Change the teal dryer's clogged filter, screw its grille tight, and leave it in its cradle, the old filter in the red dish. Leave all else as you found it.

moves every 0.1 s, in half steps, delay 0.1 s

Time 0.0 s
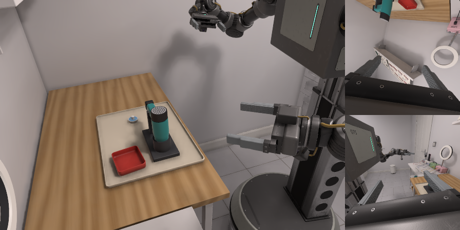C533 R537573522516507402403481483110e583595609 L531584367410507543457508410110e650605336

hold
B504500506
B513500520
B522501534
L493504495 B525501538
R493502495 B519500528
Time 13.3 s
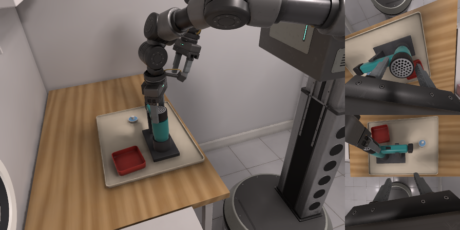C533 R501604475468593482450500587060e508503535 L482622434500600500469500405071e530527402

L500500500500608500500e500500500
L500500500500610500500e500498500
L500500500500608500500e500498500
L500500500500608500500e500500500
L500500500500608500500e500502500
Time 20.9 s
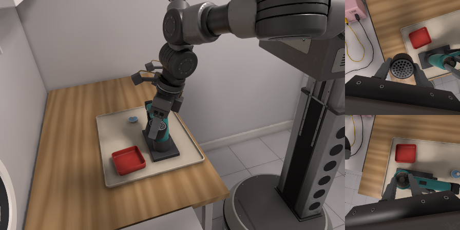C533 R482619434463588469435500576032e503523507 L483608394466594498519509598057e545522354

hold
R500500500
R500500500
hold
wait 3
R500482500
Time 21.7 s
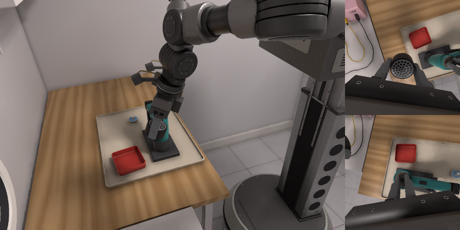C533 R482619434463588469435500576012e503523507 L482608394466594498519509598057e545522354

R497466499
R490460494
R477470488
R454496475500502500500
R431524463
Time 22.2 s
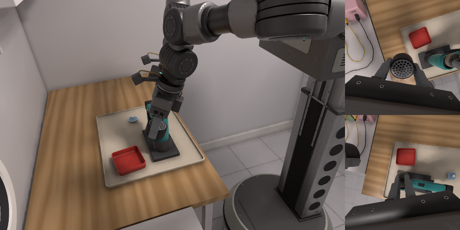C533 R479612432463588469435500576012e504519507 L483608394466594498519509598057e545522354

R425550459500502500500
R425562459498502501500e504562450
R432570464e507572446
R440572467499502503500e509590454
R450580471499504503500e514602456 Le500500500
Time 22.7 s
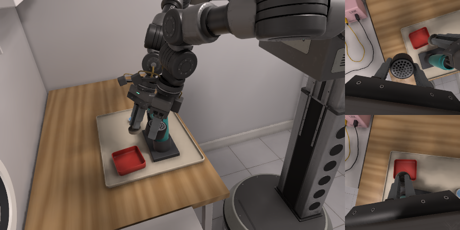C533 R460627422463588470437500577012e505533496 L482608394466594498519509598057e545522354

R457584476e520604454
R468574483e524584464
R481558490
R491530496
R499512498
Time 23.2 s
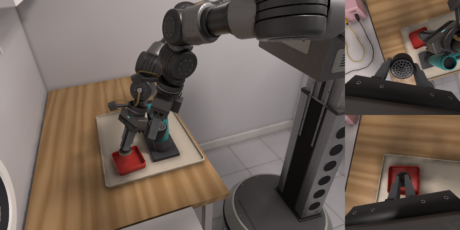C533 R451645418462588470438500578012e510556485 L482608394466594498519509598057e545522354

R500502500500502500500
hold
hold
hold
R504516500
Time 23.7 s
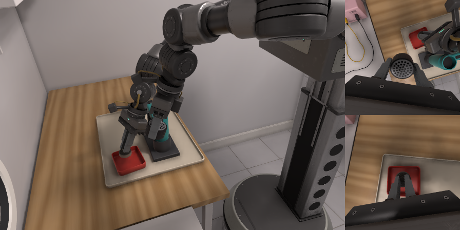C533 R451645418462588470439500579012e511558484 L482608394466594498519509598057e545522354

R507534501
R505538502
R501530502
R500524500
R503524501
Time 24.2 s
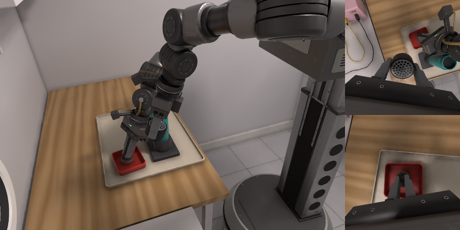C533 R452653418462588470439500579012e513563482 L482608394466594498519509598057e545522354

R501514502
hold
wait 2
R500500500500500500521
hold
hold
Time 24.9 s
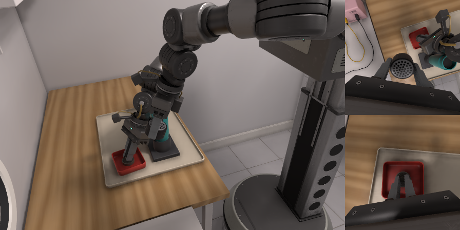C533 R452655418462588470438500579012e514566482 L482608394466594498519509598057e545522354

hold
hold
hold
R497486502500500500521
R491464505500498500500
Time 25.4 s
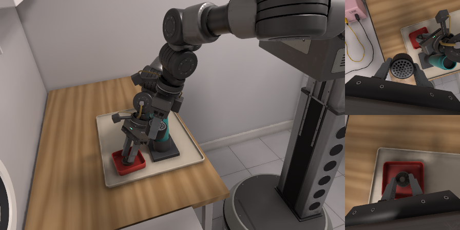C533 R452655418462588470438500579040e514566481 L482608394466594498519509598057e545522354

R478450522
R457450547500496500500
R448460572500494500500
R454472590501494497500
R466482599501494497500
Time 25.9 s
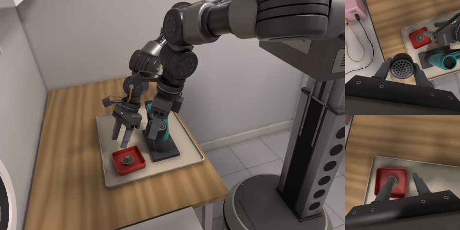C533 R443644429463588469436500577054e507557491 L482608394466594498519509598057e545522354

R473486604501494497500
R483492605500492500500
R489498609500494500500
R497506609502494499500
R505510607501494497500
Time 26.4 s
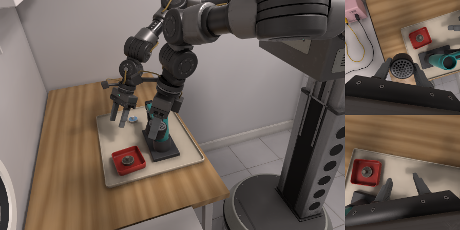C533 R438642456465588468432500573054e499550516 L482608394466594498519509598057e545522354

R515512606501494497500
R526516600501494497500
R534520586502494499500
R537520562500496500500e509514575
R529514536500496500500e509518552
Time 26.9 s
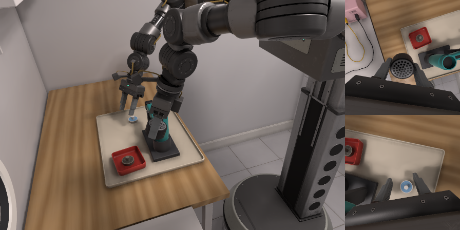C533 R444646481468589467428499569054e499548541 L482608394466594498519509598057e545522354

R516508516
hold
hold
hold
hold
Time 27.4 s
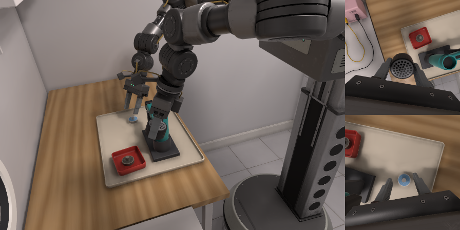C533 R447648484468589467427500568054e501550548 L482608394466594498519509598057e545522354

hold
R501514502500500500477
R504528503
R505534504
R502528503
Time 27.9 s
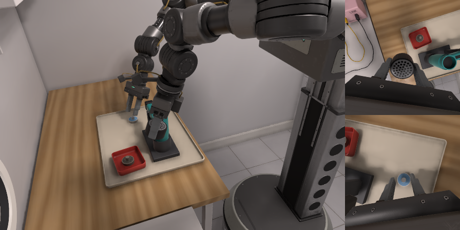C533 R447651485469589467427500568033e501552548 L482608394466594498519509598057e545522354

R501522502
R502520499
R500512500
hold
R500500500
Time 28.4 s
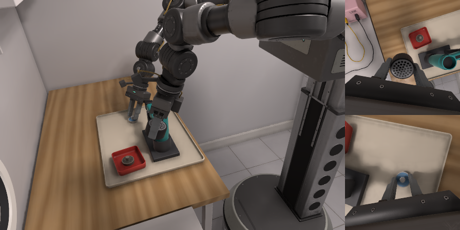C533 R447656485468589467427500568031e501556547 L482608394466594498519509598057e545522354

R500500500500500500468
hold
hold
hold
hold
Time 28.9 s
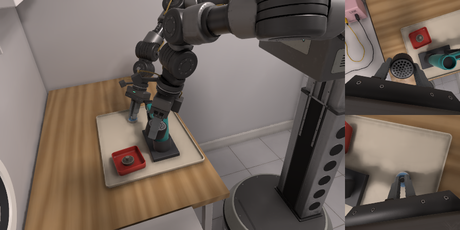C533 R447656485468589467427500568012e501556547 L482608394466594498519509598057e545522354

hold
R499472494500502500500
R496442484
R492416473500502500500
R494408460
R499406448502504499500
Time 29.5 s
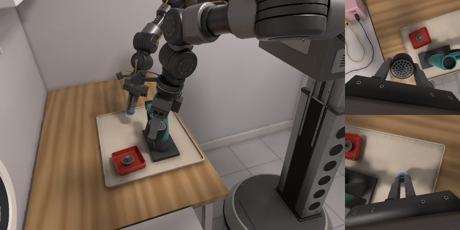C533 R446644481468589467428500569012e500550547 L482608394466594498519509598057e545522354

R506412442
R513416433500504500500e496442456
R523426430500504500500
R533432424500504500500
R541440422500504500500
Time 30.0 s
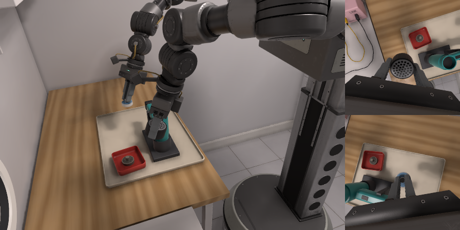C533 R449622464467589468430500572012e499535537 L482608394466594498519509598057e545522354

R548448421500504500500
R556458419500504500500
R564468421500504500500
R571478426
R582488434500504500500e511480437
